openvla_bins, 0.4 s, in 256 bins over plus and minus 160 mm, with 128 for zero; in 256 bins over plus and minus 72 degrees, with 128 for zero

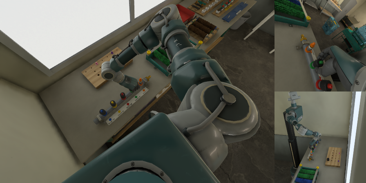R -37 -28 716, 0 41 91, 100 7 -4, 28, tips 15 25 125, 24 68 126, 6 68 126, -10 40 66, -22 39 59. Base. Head -34 66. Camera 752, 0 -40 -91

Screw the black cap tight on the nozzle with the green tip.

128 128 128 128 128 128 29 129 136 125 127 120 126 128 125 126 128 128 126 129 128 126 128 128 128 128 128
